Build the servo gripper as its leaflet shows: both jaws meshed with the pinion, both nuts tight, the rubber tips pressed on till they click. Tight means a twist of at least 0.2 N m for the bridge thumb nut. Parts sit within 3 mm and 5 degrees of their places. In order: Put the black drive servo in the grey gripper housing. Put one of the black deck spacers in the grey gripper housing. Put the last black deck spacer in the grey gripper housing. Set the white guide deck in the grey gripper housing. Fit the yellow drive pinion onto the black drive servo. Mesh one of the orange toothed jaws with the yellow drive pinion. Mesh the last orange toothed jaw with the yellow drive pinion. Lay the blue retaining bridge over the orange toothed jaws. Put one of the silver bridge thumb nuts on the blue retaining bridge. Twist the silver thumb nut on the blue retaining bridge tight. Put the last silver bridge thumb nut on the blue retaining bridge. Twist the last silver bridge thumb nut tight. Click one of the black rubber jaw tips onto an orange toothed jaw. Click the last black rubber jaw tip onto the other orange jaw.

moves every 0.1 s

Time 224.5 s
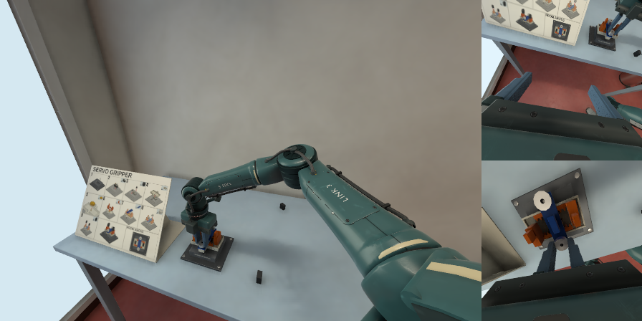C522 R462621353501600498588499453023e529538337 L388596288520569569596500472110e375564175

R500500500500532500500e498495499
R500500500500521500500
hold
hold
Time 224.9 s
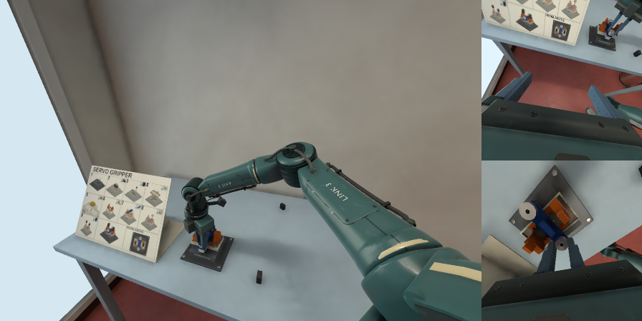C522 R462621353500600498571499429023e529536336 L388596288520569569596500472110e375564175

hold
R500500500500501500510
R500500500500501500508
hold
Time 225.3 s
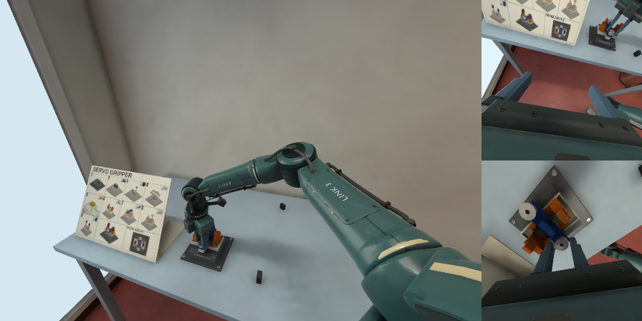C522 R462621353500600498570499429031e529536336 L388596288520569569596500472110e375564175

hold
R500500500500488500500
R500500500500466500500
R500500500500450500500
